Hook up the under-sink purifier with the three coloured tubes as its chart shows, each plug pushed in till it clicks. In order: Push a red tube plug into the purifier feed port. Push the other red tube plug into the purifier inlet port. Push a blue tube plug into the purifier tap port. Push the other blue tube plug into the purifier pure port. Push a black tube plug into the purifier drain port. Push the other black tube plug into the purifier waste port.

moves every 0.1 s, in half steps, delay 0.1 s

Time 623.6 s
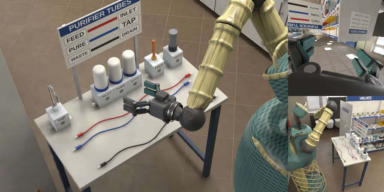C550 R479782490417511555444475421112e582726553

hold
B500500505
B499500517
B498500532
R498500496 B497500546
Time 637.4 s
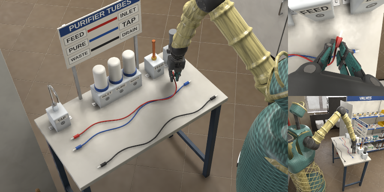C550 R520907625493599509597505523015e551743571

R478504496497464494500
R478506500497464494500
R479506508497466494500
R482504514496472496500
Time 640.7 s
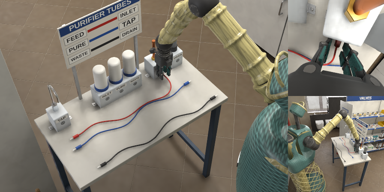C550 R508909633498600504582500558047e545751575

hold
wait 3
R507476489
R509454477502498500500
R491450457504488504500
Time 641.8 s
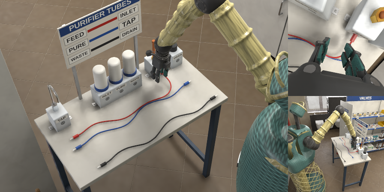C550 R499899617488599509568502573047e550740566

R437494433509468513500
R437494433511468511500
R437496433513470511500
R435496433513470511500
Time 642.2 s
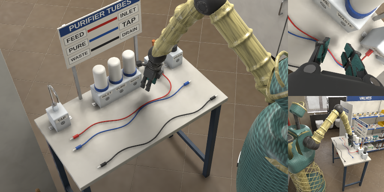C550 R485898602477596513549500587047e548738560

R433496433513468511500
R433500435513468509500
R430502436511468507500
R424504436512468505500
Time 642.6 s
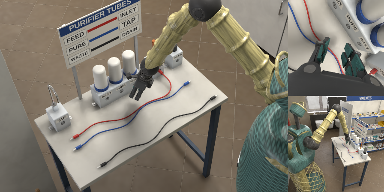C550 R470898588467593515526493596047e542739552

R422504437513468505500
R422506439513468505500
R422508439512466503500
R418510443512466501500
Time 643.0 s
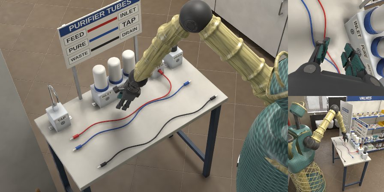C550 R452899574461591516501484599047e533744542

R417512445512466501500
R416514443510466499500
R413514445510468499500
R413516447510468499500
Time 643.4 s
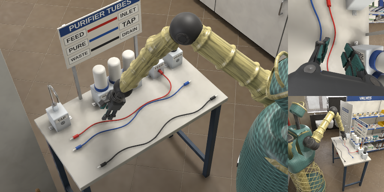C550 R433902561458590513476475594047e524752535

R417516447510468499500
R424514454510470501500
R436510461508474501500
R453508471506482501500
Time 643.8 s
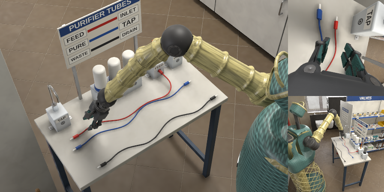C550 R416906551456589510455469584047e517761532

R468506479504488500500
R483502488502492502500
R494500497
R500500500
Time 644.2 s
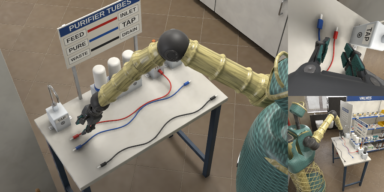C550 R412906548455589509450467580047e515764531

R500500498500500500500
hold
hold
hold
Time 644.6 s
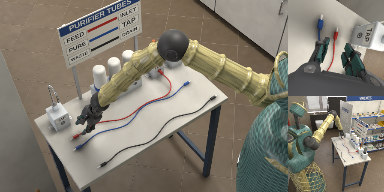C550 R412907547455589509450467580047e515764531

hold
hold
R492504499497500490483
R486510501492500479500
R482516502491500473500
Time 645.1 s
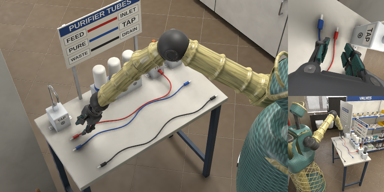C550 R411907547458590508449469581044e515765532

R482516502491500471500e481552524
R480514498489498471500e478560520
R480516498489500473500e476566518
R484524502493500475500e476570514
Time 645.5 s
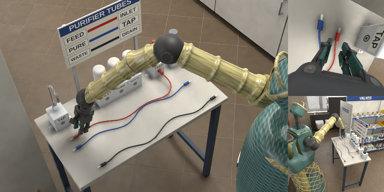C550 R406910548481598500444490582030e510780539

R488532501494500479500e477570508
R490532499495500489500
R494528497
R500518498
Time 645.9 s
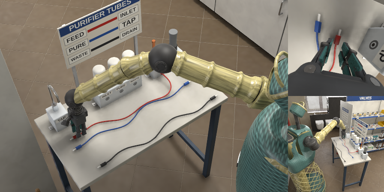C550 R404917548494600495443500582030e506792541

R502508498
hold
hold
hold
R500500500
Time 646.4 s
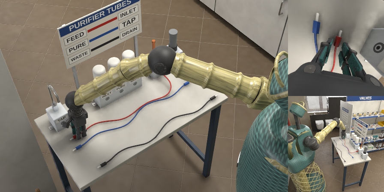C550 R404919548493600496443500582030e506792540

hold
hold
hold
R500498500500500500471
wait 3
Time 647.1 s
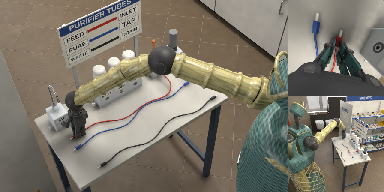C550 R404919548493600495443500582015e506792541

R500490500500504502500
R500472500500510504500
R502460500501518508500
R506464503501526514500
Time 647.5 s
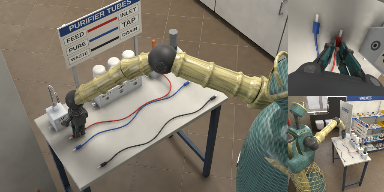C550 R404915548491599496448499585015e508787540

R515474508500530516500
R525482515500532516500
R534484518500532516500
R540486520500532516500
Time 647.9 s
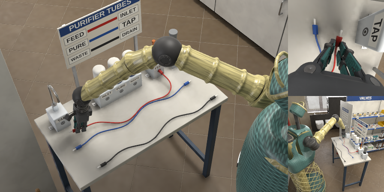C550 R407910550479598499467494594015e511777538

R544488521500532516500
R546492523498532516500
R548492525497532514500
R547492527497532512500
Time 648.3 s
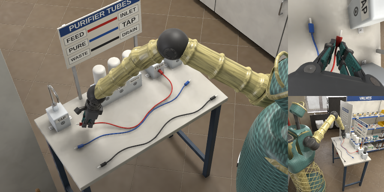C550 R418908555466594506495492600015e517763535

R547494529495534510500
R549496529491536505500
R549498529490534501500
R547498531490534497500
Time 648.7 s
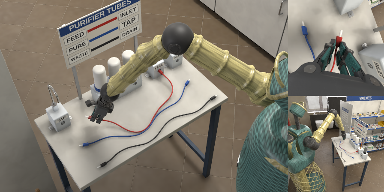C550 R428907562462592510522498598015e520757535

R545500531491534493500
R541500529489532489500
R539500528489532487500
R539502530492532485500
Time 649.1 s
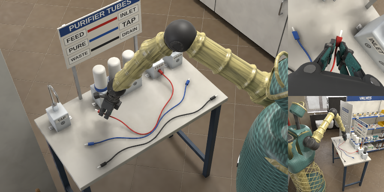C550 R438907569470595511546504589015e521755534

R539502530492532485500
R535502530492534485500
R529502531492532485500
R519504530494532485500
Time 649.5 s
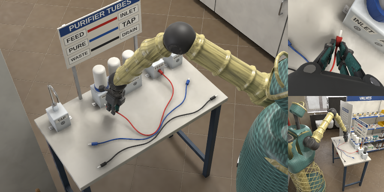C550 R446907575484598510567504574015e520757531

R509506527494530485500
R496506522493524489500
R490502515495518493500
R495502508
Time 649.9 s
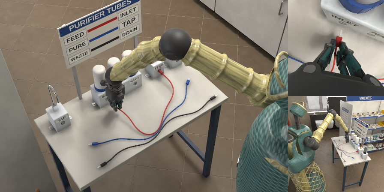C550 R447908581495600507581500558015e516763529

R500500502500502500500
hold
hold
hold
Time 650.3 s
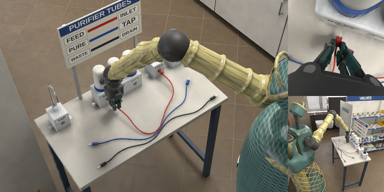C550 R447909582496600506582500557015e516763530

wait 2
R490498501498502498500
R479500504
R481502508
R489502511500502500500
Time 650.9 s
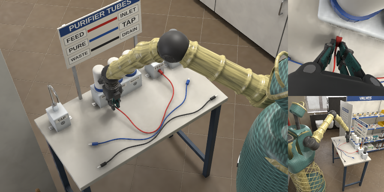C550 R444909582497600505583500556015e514766530

R493498511
R491500513
R490500515
R490500515
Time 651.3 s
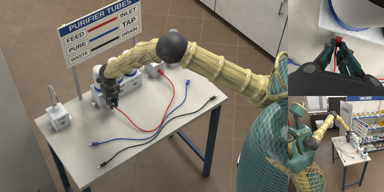C550 R442909585497600505583500555014e514767531

R488500517
R488500519
R490500515
hold
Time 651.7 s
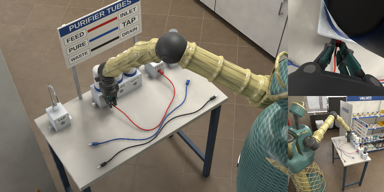C550 R442909586498600504583499555014e513768533

R495500506
R500500498
hold
R502500498
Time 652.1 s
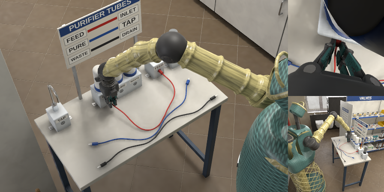C550 R442909586497600505583500555014e514768532

hold
hold
R502500498500500500532
hold
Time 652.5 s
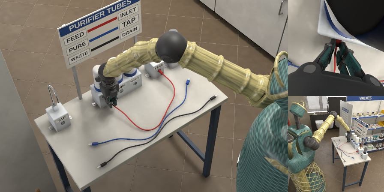C550 R442909586497600505583500555015e514767532

hold
R500498500
hold
hold
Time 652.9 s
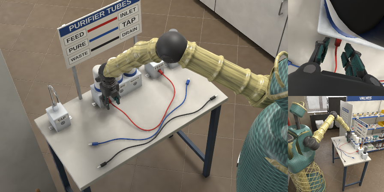C550 R442909586497600505583500555047e514767532

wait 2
R507476489
R513454475500498502500e517458472
R510448461503488508500e525446471
R505460450504478515500
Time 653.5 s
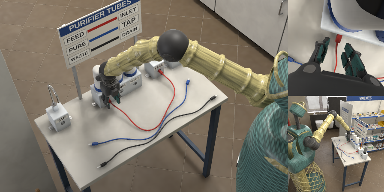C550 R443903582495600506582501557047e517759528

R497476451506474517500
R493490455508472519500
R491494453508472519500
R491492453508472519500
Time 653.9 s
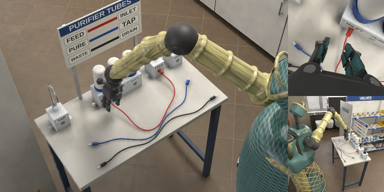C550 R443898572480598509568508573047e524750528

R493496455510470519500
R493498453512470517500
R491502449513470513500
R490502445513468511500
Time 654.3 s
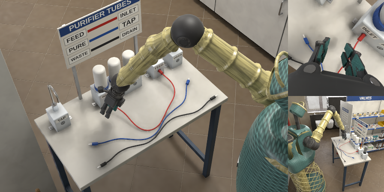C550 R441897561465593511549509587047e527746530

R490508445511468507500
R492514445512466503500
R492518445512466501500
R490520441512466499500
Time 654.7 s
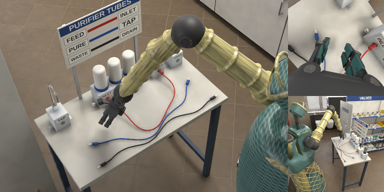C550 R439900549458590510525501597047e526747527

R492522443511466495500
R492522445509468495500
R494518457508474497500
R495514467506482499500
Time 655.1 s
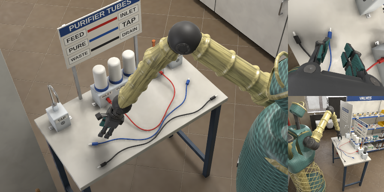C550 R437904536458591507500493600047e523750522

R498506480502490500500
R499502492500496500500
R500500500
hold
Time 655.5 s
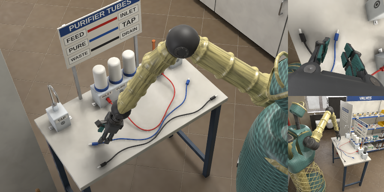C550 R436906533458591506493491599047e522751521

hold
hold
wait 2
R492508501499500486483
R484518502497500474500
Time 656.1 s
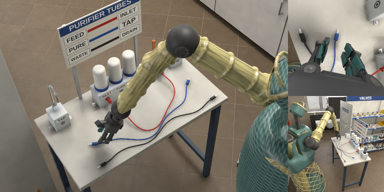C550 R436906533460591505493491599047e521752521

R478522502495500467500
R476524501494498465500
R478528502493498467500
R482536502495500471500
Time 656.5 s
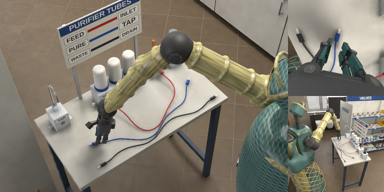C550 R431911533484599501491497600030e515762522

R488538501498500482500
R494536499
R498520500
R500508500
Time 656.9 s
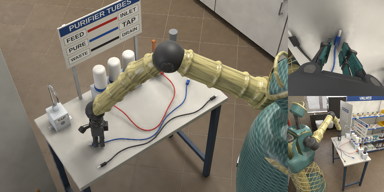C550 R429919534495600500490500600030e510771522

hold
hold
hold
hold
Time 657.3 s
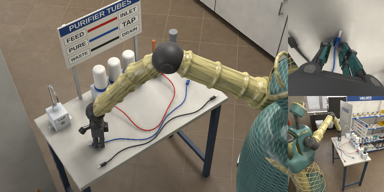C550 R429919534495600500491500600030e510771522

hold
R502500500500500500471
hold
hold
hold
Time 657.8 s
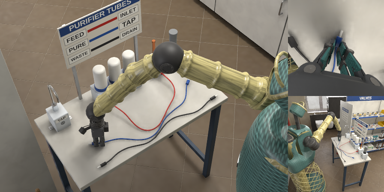C550 R429920534495600500491500600016e510771523

hold
hold
R500488498500502502500
R498468498500508504500
R496456500497516508500
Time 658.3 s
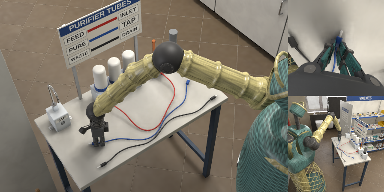C550 R429918534494600500492500600015e512768522

R490460503497522512500
R481470506496528516500
R471480507496530518500
R465484506494528517500
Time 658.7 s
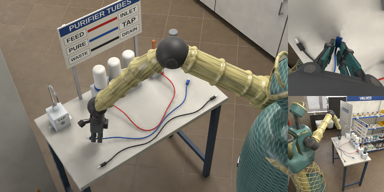C550 R427911534485599499508502600015e514763522

R463488508494528517500
R461490510494530515500
R461492510493530513500
R459494510489530511500
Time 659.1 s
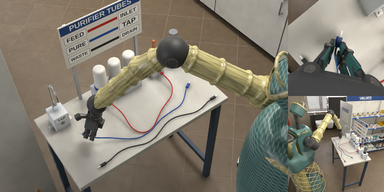C550 R417907536472596500532510594015e514764521

R461496510485530508500
R461500510485530504500
R461504508484528502500
R461504506482528500500
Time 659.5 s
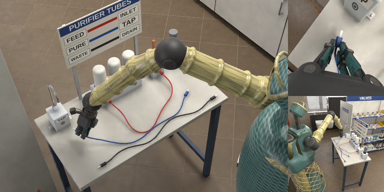C550 R410907539467595497550520585015e512768523

R465504510480528496500
R464506512480528496500
R464506514482528496500
R470506517484524496500
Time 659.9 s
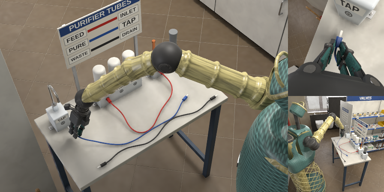C550 R400908541469594489569530566015e508778527

R480506518486518497500e491530511
R488502517490512499500e493520509
R493500507496506500500e499508508
R498498502500504500500
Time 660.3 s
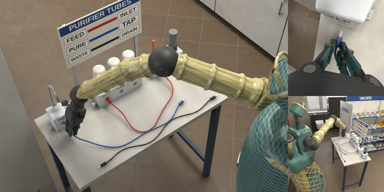C550 R396909545469594485577534554015e507782530

R500500500
hold
hold
hold
hold
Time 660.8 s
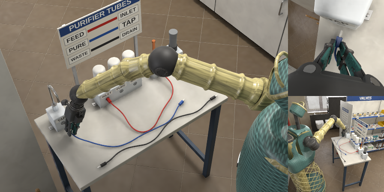C550 R396909545469594485578534553015e507783529

R489498505500498500500
R481498512
R482500514
R489500513500500502500
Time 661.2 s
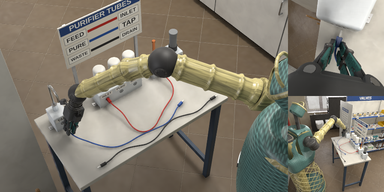C550 R393909546470594485577534554015e506786530

R491498511
R488500515
R488500515
R488500515
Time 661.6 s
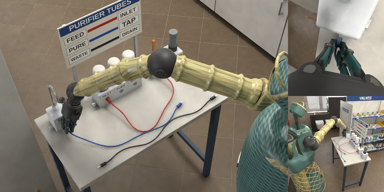C550 R391909549469594484577534554015e505788532

R488500517
R486502519
hold
hold
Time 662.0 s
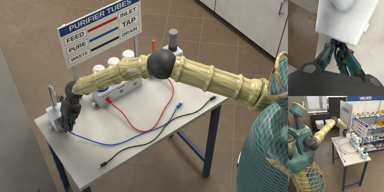C550 R390909550470594484577534554015e505790533

R495500506
R500500498
hold
R500500498
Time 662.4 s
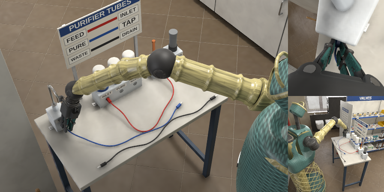C550 R390909550469594484577534554015e505788533

hold
hold
R500500500500500500531
hold
